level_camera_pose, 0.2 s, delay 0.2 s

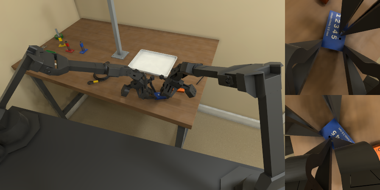R 57 641 587, -40 90 17, 39 0 92, 2. L 19 652 597, 57 82 4, 7 -1 -100, 39. Camera 669, -5 74 68, 100 6 0
R514660397460590517539500592002 L505663399557582504507499400039

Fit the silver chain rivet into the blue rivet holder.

R514661397460590517539500592000 L505663399557582504507499400029
